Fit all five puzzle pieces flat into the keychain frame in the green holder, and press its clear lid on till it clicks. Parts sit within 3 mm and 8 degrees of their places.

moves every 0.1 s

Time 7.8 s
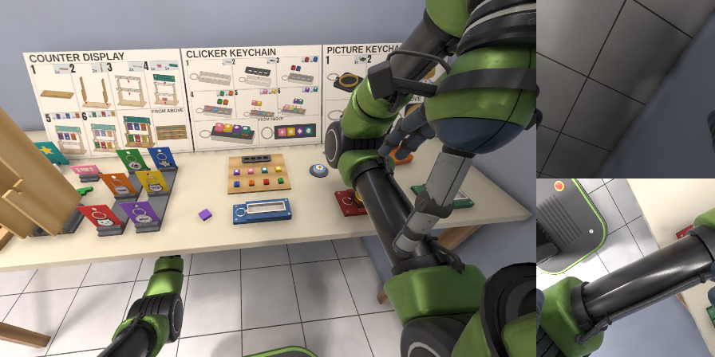C544 R541546290494599510530492595126t500425646i512574647m488574647e547565340 L415699382504600506449496586126t500575645i512426647m488426647e436645278

R500500499 L500499499
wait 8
Rt500501500i500499500m500499500 L500500498500499500500
Rt500509500i500491500m500491500 L497502491500493500500
Rt500512500i500488500m500488500 L493504480499485500500
Rt500511499i500489499m500489499 L488503464499474501500
Rt500510499i500490499m500490499 L483500451499465501500
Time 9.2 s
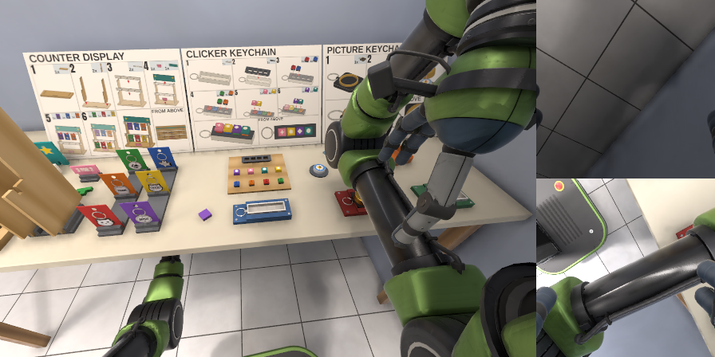C544 R541546290494599510530492595108t500437646i512562647m488562647e547565340 L413700376503600506437497578126t500575645i512426647m488426647e437647274

Rt500511500i500489500m500489500 L479497437499456502500
Rt500512500i500488500m500488500 L475495429499451502500
Rt500512500i500488499m500488499 L473495423499449503500
R500499499t500512495i500488494m500488494 L472495421499449503500
Rt500512490i500487489m500487489 L472495420499450503500
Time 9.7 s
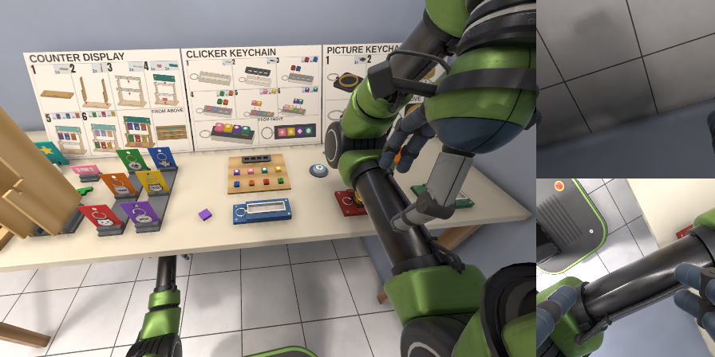C544 R541546290494599510530492595072t500455644i512543645m488543645e547565340 L403699347496600506402495521126t500575645i512426647m488426647e439655256

Rt500513485i500487486m500487486 L473495419500452503500
Rt500512489i500489490m500489490 L473495419501454504500
Rt500502500i500500499m500500499 L473496419501457504500
Rt500507497i500496498m500496498 L472496419501460504500
Rt500502497i500498498m500498498 L472496419501462504500
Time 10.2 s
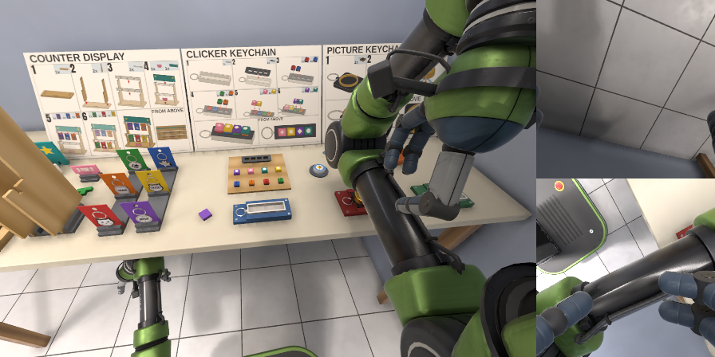C544 R541546290494599510530492595046t500468633i512531633m488531633e547565340 L391697314489599503410491457126t500575645i512426647m488426647e441660239

Rt500501497i500498498m500498498 L473496419502465505500
Rt500502499i500498499m500498499 L473496419502468505500
Rt500501500i500499500m500499500 L473497419502472505500
L473497419501476505500
L473497419501481505500
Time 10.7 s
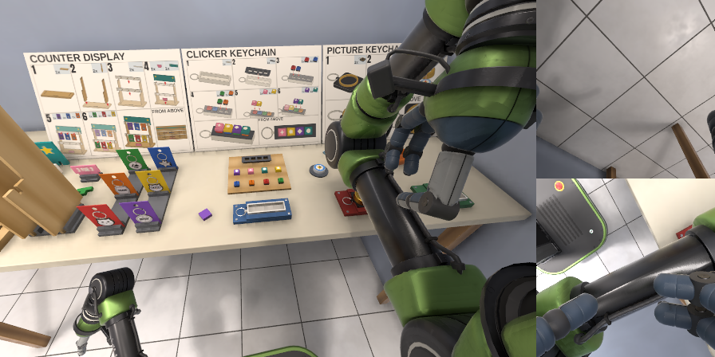C544 R541546291494599510530492595039t500472630i512527631m488527631e547565340 L379696280482598501438489422126t500575645i512426647m488426647e447661223

L473497419500486506500
L473497419499492506500
L473497419498496506500
L473497420498498506500
L473497420498499506500
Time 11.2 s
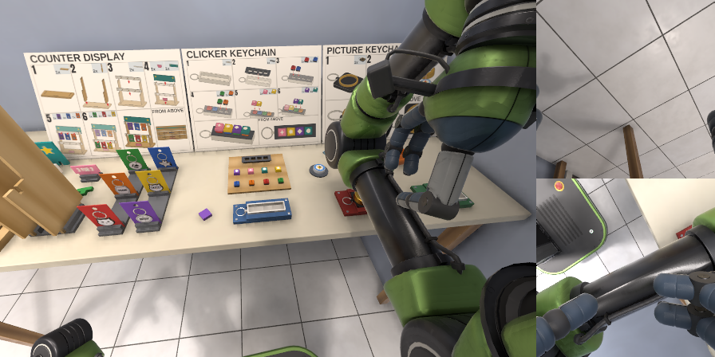C544 R541546291494599510530492595039t500472630i512527631m488527631e547565341 L368694247475597498450485415126t500575645i512426647m488426647e461659216

L473497421498500506500
L475497424497500506500
L478498434497500505500
L483498447498500504500
L489499466498500503500
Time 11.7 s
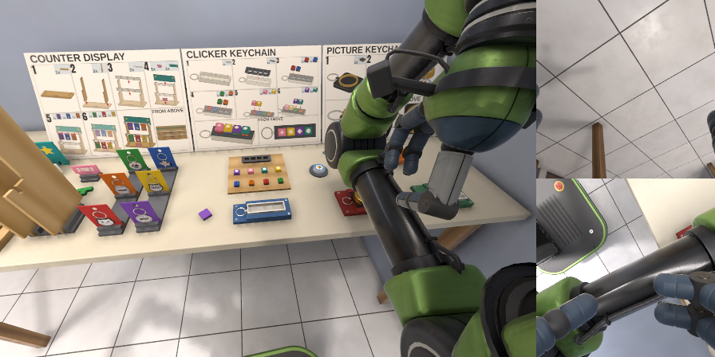C544 R541546291494599510530492595039t500472630i512527631m488527631e547565341 L358693218468595496451480415126t500575645i512426647m488426647e468658223

L494499482
hold
hold
L500500499
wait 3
R501499498
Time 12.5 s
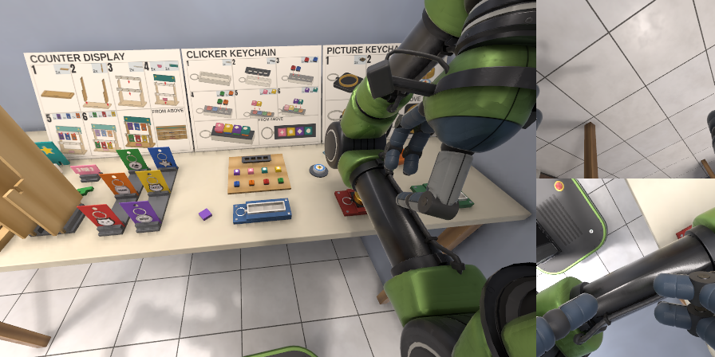C544 R541546291495599510530492595039t500472630i512527631m488527631e547565341 L356693213467594495451478415126t500575645i512426647m488426647e468658225

hold
hold
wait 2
R500498499 L500498499
R500495499e499496500 L500495499e500495500
R500491499e499492500 L500491500e500491500
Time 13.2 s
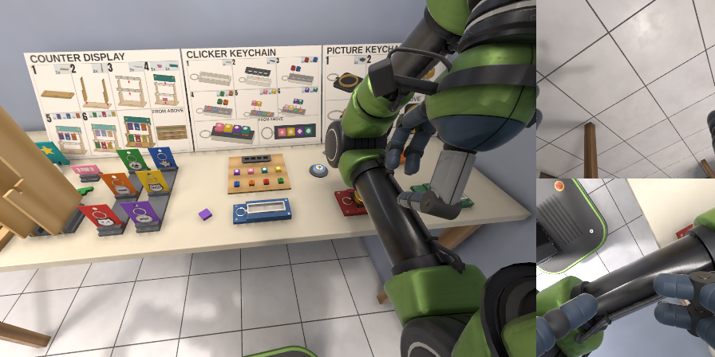C544 R541545290495599510530492595039t500472630i512527631m488527631e547565341 L356693213467594495451478415126t500575645i512426647m488426647e468658225

R500487499e500488500 L500487500e500486500
R500483499e500484500 L500483500e501483500
R500479499e500480500 L500479499e501479500
R500475499e500476500 L500475499e500476500
R501472498e500472500 L500472499e500474500
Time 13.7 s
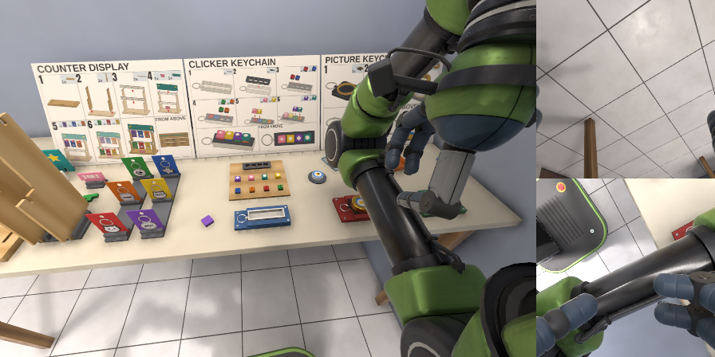C544 R541545290494599510530492595039t500472630i512527631m488527631e547565341 L356693213467594495451478415126t500575645i512426647m488426647e468658225

R501468498e500469500 L500468500e499473500
R501467499e500468500 L501467500e499473500
R500470499e500471500 L500470500e500473500
R500472499e500473500 L500471499e500473500
R500473499e500474500 L500473499e500473500
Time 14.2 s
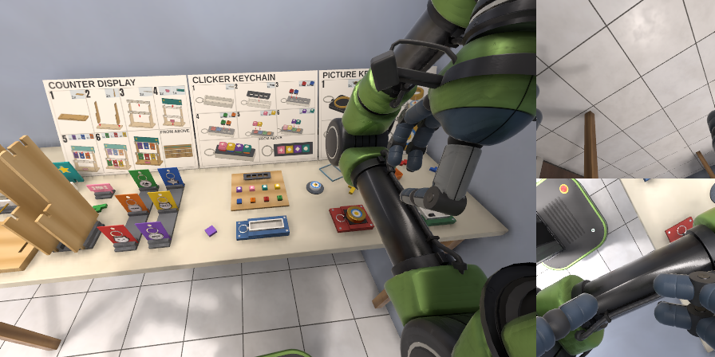C544 R541544290495599510530492595039t500472630i512527631m488527631e547563341 L356692213467594495451478415126t500575645i512426647m488426647e468658225

R500473499e500474500 L500473499e500473500
R500472499e500473500 L500473500e500473500
R500473499e500474500 L500474500e500473500
R500473499e500474500 L500473500e500473500
R501474499e500475500 L500474499e501473500
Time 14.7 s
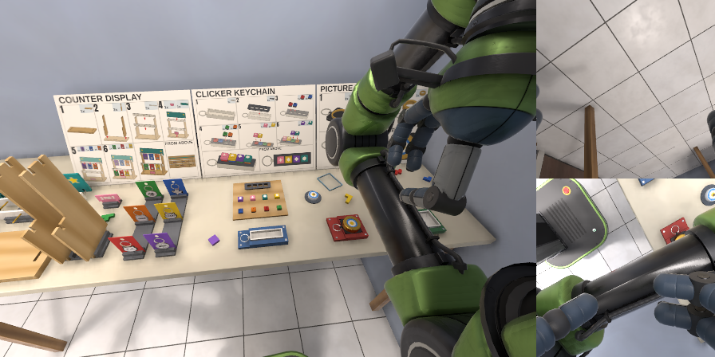C544 R541544290494599510530492595039t500472630i512527631m488527631e547563341 L356692213467594495451478415126t500575645i512426647m488426647e468658225

R501473499e500474500 L500472499e500473500
R501473499e500474500 L501473499e500473500
R500473499e500474500 L501473499e500473500
R500472499e500473500 L500473499e500473500
R500473499e500473500 L500473500e500473500
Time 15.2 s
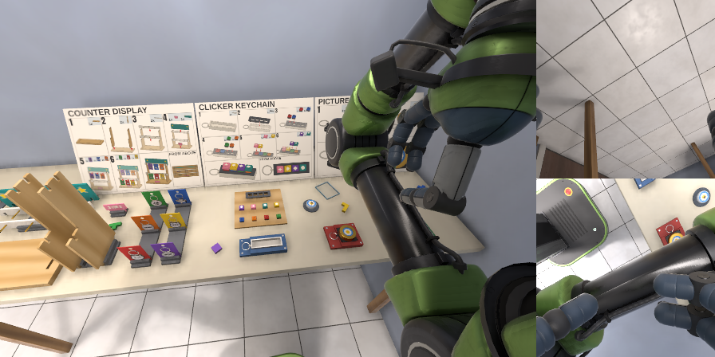C544 R541544290494599510530492595039t500472630i512527631m488527631e547563340 L356692213467594495451478415126t500575645i512426647m488426647e468658225

R500473498e500474500 L500473500e500473500
R500472498e500473500 L500472500e500473500
R500472499e500473500 L500472499e500473500
R501473499e500474500 L500473499e500473500
R501473499e500474500 L500472499e500473500
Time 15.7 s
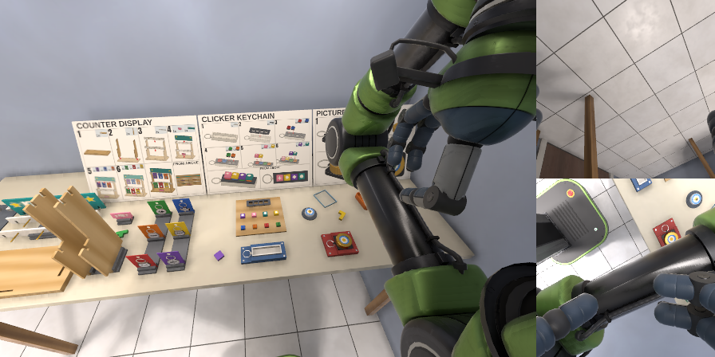C544 R541544290494599510530492595039t500472630i512527631m488527631e547563340 L356692213467594495451478415126t500575645i512426647m488426647e468658225

R501473499e500474500 L500473499e500473500
R500473499e500474500 L500473499e500473500
R500473499e499474500 L500473499e500473500
R500472498e499473500 L500472499e500473500
R500473498e500474500 L500473500e500473500
